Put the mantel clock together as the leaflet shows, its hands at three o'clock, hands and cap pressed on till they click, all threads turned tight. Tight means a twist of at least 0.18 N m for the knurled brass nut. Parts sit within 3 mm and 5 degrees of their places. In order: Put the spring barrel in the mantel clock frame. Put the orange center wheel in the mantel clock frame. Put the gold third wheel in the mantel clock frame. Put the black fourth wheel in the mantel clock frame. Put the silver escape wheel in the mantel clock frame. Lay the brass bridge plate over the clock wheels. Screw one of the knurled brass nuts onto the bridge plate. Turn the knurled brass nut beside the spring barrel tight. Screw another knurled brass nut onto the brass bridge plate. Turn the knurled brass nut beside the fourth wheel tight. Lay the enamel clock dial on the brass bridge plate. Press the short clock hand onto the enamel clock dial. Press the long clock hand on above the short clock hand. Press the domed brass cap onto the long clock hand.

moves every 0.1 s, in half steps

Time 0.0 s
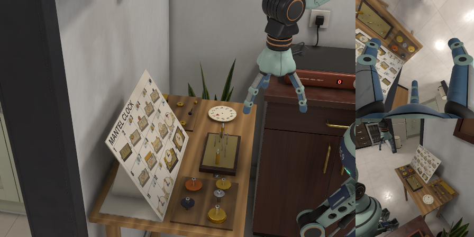C533 R567659515501600501505501400142t500418647i571541647m429541647e641585559

hold
B505498500
B516492500
B530484500
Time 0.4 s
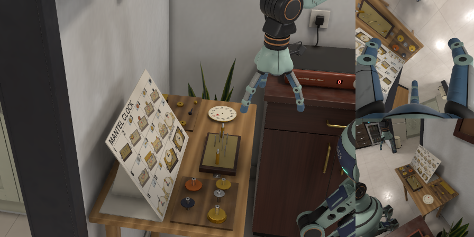C533 R564659516500600501505501400142t500418647i571541647m429541647e638585560

B541478500
B546476500
B544478501
B534483501
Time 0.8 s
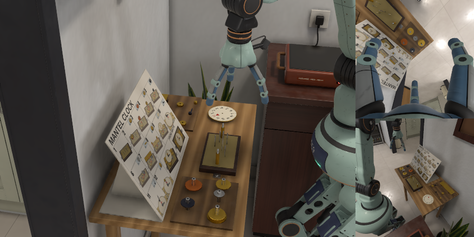C533 R543659526501600501505501400142t500418647i571541647m429541647e619585569

B520489500
hold
hold
hold
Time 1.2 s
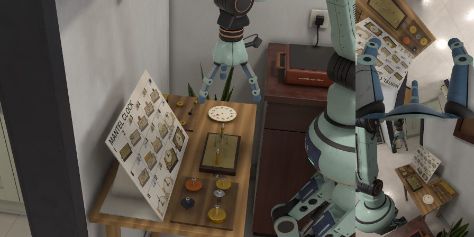C533 R540659527500600501505501400142t500418647i571541647m429541647e613585571

hold
hold
hold
hold
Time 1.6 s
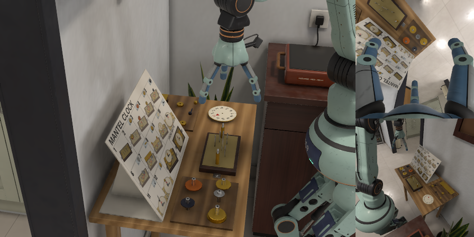C533 R540659527501600501505501400142t500418647i571541647m429541647e614585571

R500512494500502500500t500503500i497498500m503498500
R498526491500504500500t500512500i490494500m510494500
R497536487500506500500i490494500m510494500
R498540486500506500500t500510499i491495499m509495499
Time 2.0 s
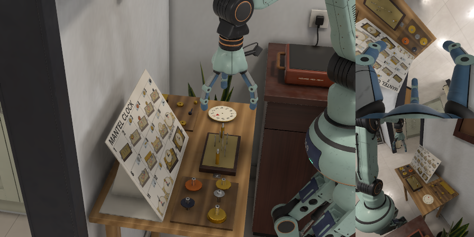C533 R540665525501600501502501400125t500429647i561535647m439535647e612585570

R498544483500506500500t500507499i491495499m509495499
R498544483500506500500t500505500i490495500m510495500
R497544484498506501500t500505500i489494500m511494500
R497544484498506501500t500506500i489494500m511494500
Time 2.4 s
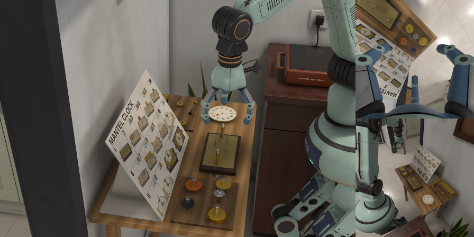C533 R539675521500600501497501400102t500437646i549529647m451529647e609587567

R498544483500508500500t500508500i490494500m510494500
R498544483500508500500t500509500i490494500m510494500
R497546484500506500500t500509500i490494500m510494500
R498544486498506501500t500509500i490494500m510494500
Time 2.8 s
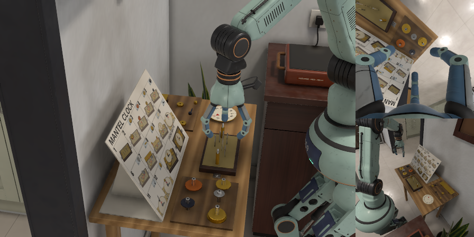C533 R539685517501600501492501400077t500447646i537522647m463522647e605589564

R498544486498506501500t500508500i490494500m510494500
R498544483500508500500t500512500i490494500m510494500
R498546483500508500500t500512500i490494500m510494500
R497544484498506501500t500512500i490494500m510494500
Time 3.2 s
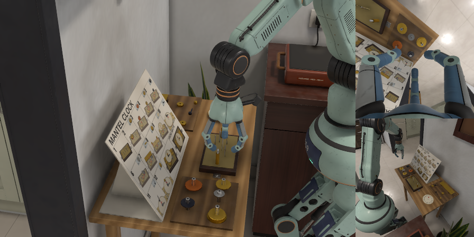C533 R538694514500600501486501401050t500461647i526515647m474515647e601592560

R497544484498506501500t500512500i490494500m510494500
R498544483500506500500t500512500i495497500m505497500
R498544483500506500500t500512500i496498500m504498500
R497544484500506500500t500502500i496498499m504498499
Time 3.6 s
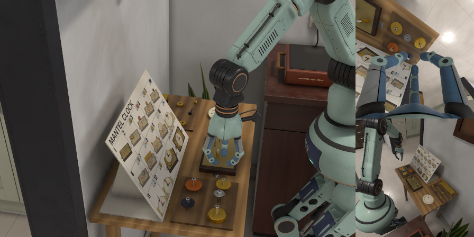C533 R538704510500600501482501402029t500476647i518511647m482511647e597596556

R497544484500506500500t500508496i485492493m515492493
R498544483498508501500t500503499i497498499m503498499
R498544483498508501500t500511497i491494495m509494495
R497544484500506500500t500499502i507504503m493504503
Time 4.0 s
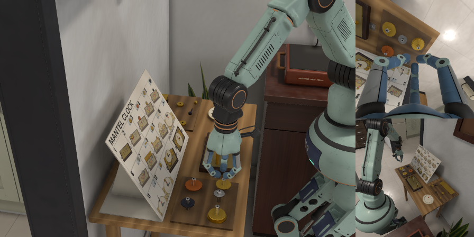C533 R538714507500600501477501403010t500483644i510505643m491505643e593600552

R497544484500506500500t500498501i503502502m497502502
R498544486498506501500t500497503i508505504m492505504
R500546487498506501500t500500501
R499546490500506500500
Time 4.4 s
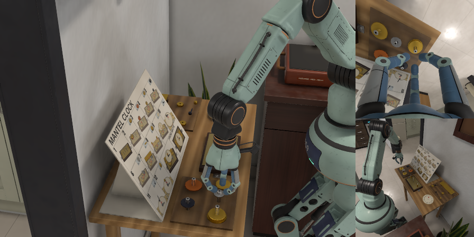C533 R537724504500600500472500404023t500480647i517510647m483510647e589605548

R498538494
R500532497500502500500
R500518500
hold
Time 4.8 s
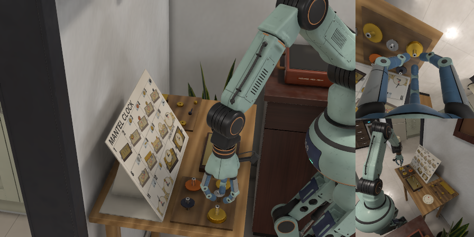C533 R537729503500600501471501404024t500480647i517510647m483510647e586609545

hold
hold
R497508500
R494518500
R492528499
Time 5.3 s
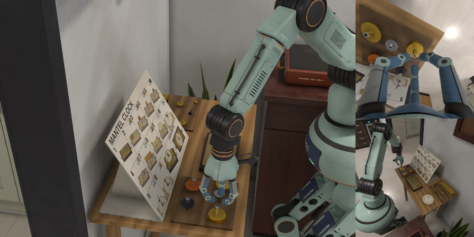C533 R536732503500600500471500404024t500480647i517510647m483510647e585610545

R490534498
R496532498
R500530500t500505500i495497500m505497500
R500524500
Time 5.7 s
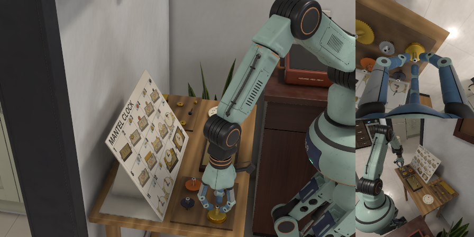C533 R535739503500600501471501404020t500482647i516509647m484509647e582614543

R500520500t500505500i495497500m505497500
Rt500505500i495497500m505497500
Rt500505500i495497500m505497500
R500500500t500505500i495497500m505497500
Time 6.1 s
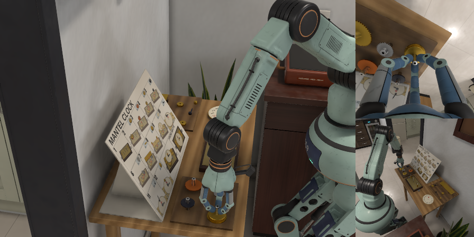C533 R535741503500600500471501404009t500487647i511507648m489506648e581615542

Rt500501500i497498499m502499499
Rt500505497i492495495m507496495
Rt500509495i487492492m512493492
Rt500512494i485491490m515492491
Rt500511494m514493492
R500496500
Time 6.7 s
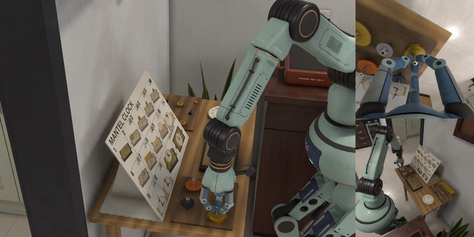C533 R535741503500600500471501404007t500488647i510506647m490505646e581615542

R500484500
R500468500
R500446500
R501428504500502500500
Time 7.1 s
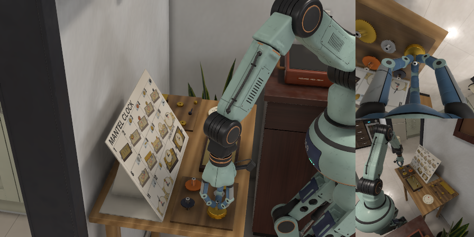C533 R535734503500600500471500404006t500489646i510506647m491506646e584612544

R505420527500504500500
R510424555500508500500
R515450582500514500500
R518480601500518500500
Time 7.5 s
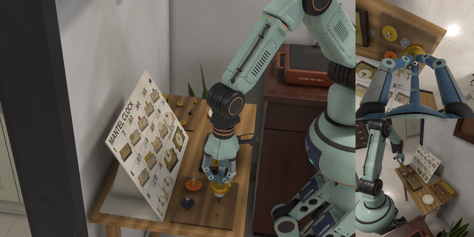C533 R537719514499600500465500406006t500489646i510505647m491506646e591600554

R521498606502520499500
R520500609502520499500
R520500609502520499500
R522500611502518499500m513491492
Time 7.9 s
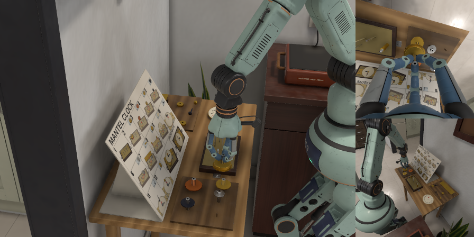C533 R542719537500600500451500413006t500489646i510505647m491506646e596594565

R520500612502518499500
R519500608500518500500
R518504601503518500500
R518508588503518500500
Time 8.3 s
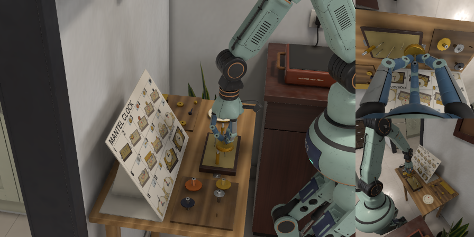C533 R546720561500600499440500420006t500489646i510505647m491505646e600590574

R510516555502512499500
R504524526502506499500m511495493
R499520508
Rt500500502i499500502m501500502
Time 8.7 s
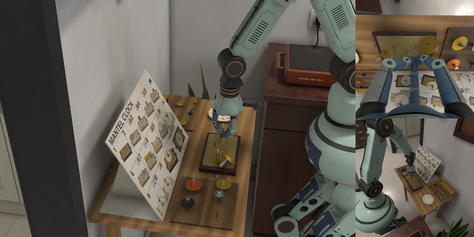C533 R547724569500600500435500424000t500492644i506503644m494503645e599591577

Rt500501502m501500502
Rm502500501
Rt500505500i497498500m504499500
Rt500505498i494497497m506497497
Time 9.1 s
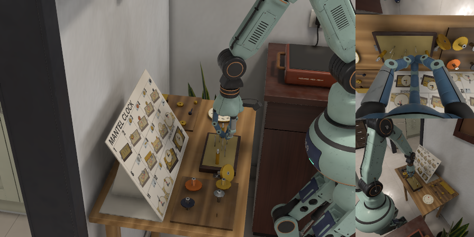C533 R547724569500600500435500424000t500492647i507504648m493504648e598591577

Ri494496497m507496497
Rt500505497i493496496m507496496
R500498487496506495500t500500499i498499498m502499498
R498494473491514489500t500490500i508505499m492505499
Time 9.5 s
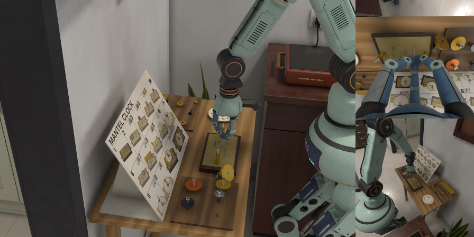C533 R548723567503600498432500426000t500491647i507504647m493504647e598591576

R494492463487522485500t500483499i516509499m484509499
R495492457483526480500t500483500i516509500m484510500
R493496456483528477500
R492502460486528478500
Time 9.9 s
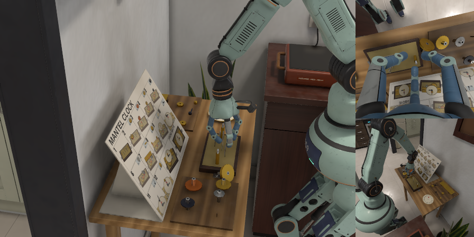C533 R547722557516598486419505441036t500474647i522513647m478513647e593594576

R488510465485526476500m498501500
R486518472486526475500
R485526479488526474500
R481532484489526475500
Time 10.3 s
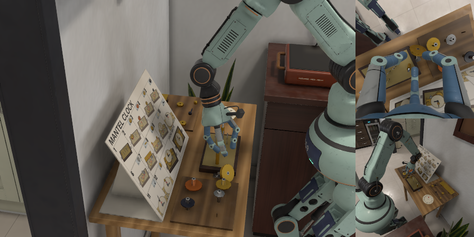C533 R544726551530591473411516457038t500473647i523513647m477514647e583601575

R481534490490522477500
R486530493493518480500
R492518497495510488500
hold
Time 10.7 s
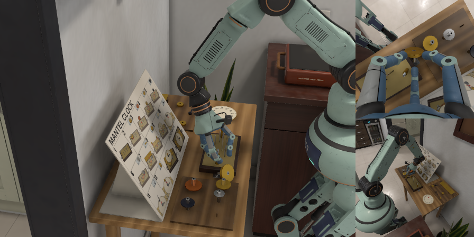C533 R542731549538586465410526466038t500473647i523513647m477514647e574610576

hold
hold
R500502500
R502504499
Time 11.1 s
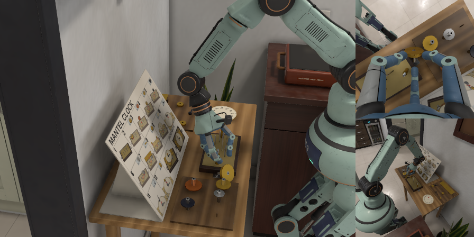C533 R542731549537586465410525466038t500473647i523513647m477514647e574610576

R504508499
R504510499
R504510499
R504510499
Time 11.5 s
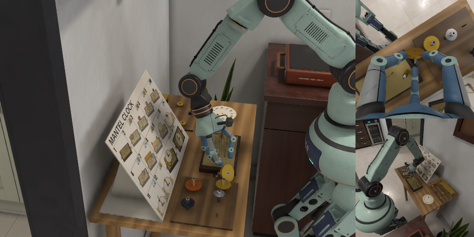C533 R543733549537586465410525466038t500473647i523513647m477514647e573611576

R505510496
R505510496
R505510496
R505510496
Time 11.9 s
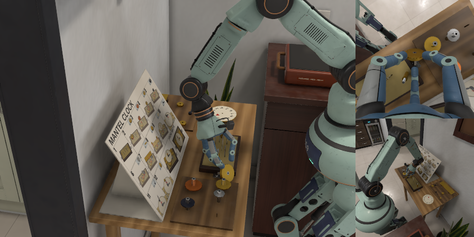C533 R544736548537586465410525466038t500473647i523513647m477514647e573612575

R505508496
R503508497
R503510497
R505510496
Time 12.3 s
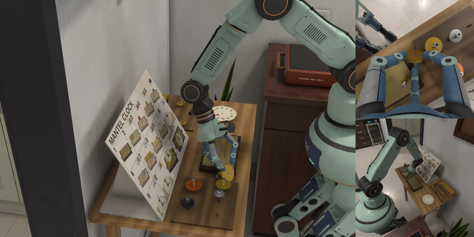C533 R544738548537586465410525466038t500473647i523513647m477514647e572613575

R505510496
R505510496
R505508496
hold
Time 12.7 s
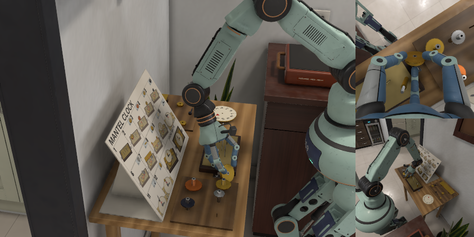C533 R545739547537586465410525466038t500473647i523513647m477514647e571614574

R500502500
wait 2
Rt500506500i496498500m504497500
Ri495498500
Rt500506500i495498500m505497500
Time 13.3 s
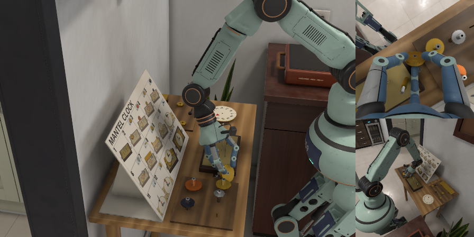C533 R545740547537586465410525466031t500477647i521512647m479512647e571614574

Rt500506500i495497500m505498500
Rt500506500i496497500m505498500
Rt500506500i495497500m505497500
Rt500500499i495497500m505497500
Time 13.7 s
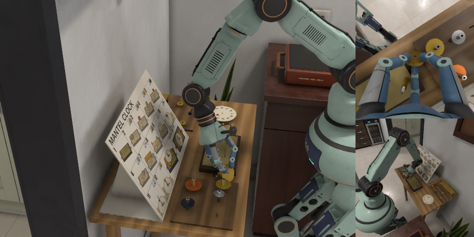C533 R545739547537586465410525466020t500483647i516509647m485509647e571614574

Ri495497500m505497500
Ri494497499m501500499
Ri493497499m500500499
Rt500502499i495499498m505497498
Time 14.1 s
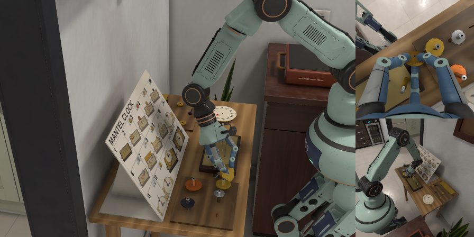C533 R545739547537586465410525466017t500482646i513506648m485508647e571614574

Rt500507497i490496494m511493495
Rt500510496i486494491m516491492
R500500500i487495493m515492493
Rt500506497i490497495
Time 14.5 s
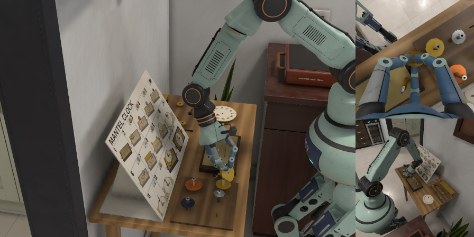C533 R545740547537586465410525466010t500486645i509501644m486508647e571614574

Ri492500497m515491492
Ri492501497
Ri492502497
hold
hold
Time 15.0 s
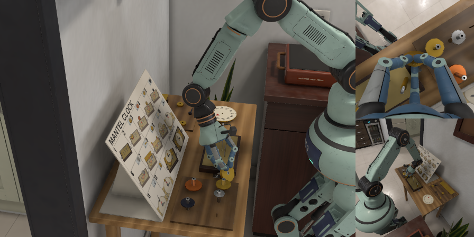C533 R545740547537586465410525466010t500486645i509500644m486508647e571614574

hold
hold
R500494500i491503497m515490491
R499486498
R500480497m515489491
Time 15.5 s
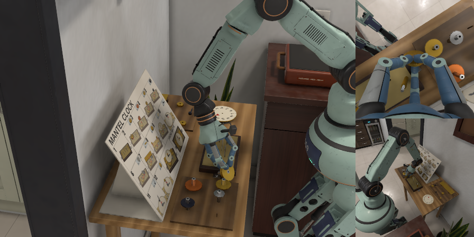C533 R545738547537586465409525466009t500487644i509501644m486508647e572613574

R500474497t500504499i491504497
R499466498t500505498i490503497m516489490
R499460498t500506498i489503496m518488489
R500464497t500507497i487502495m518487488
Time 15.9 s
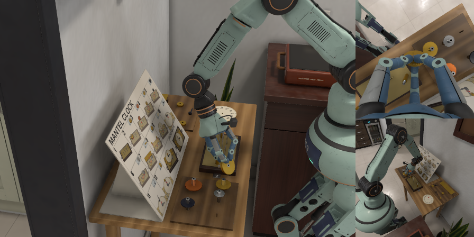C533 R545730546537586465409525466009t500487645i508501644m486508648e575609575

R502472499t500507496i486501494m519487487
R500482500i486502494
hold
hold
Ri487503494m520487487
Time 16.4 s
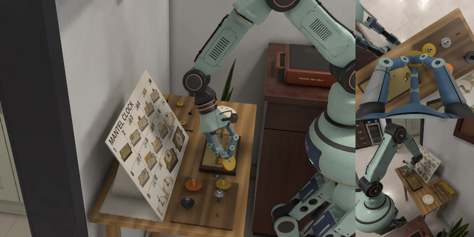C533 R545727546537586465410525466008t500488644i507500644m485507647e577607575

R500498500
R500490500502502499500
R500478500503504500500
R498458501506508500500t499505498i487504495m521487487
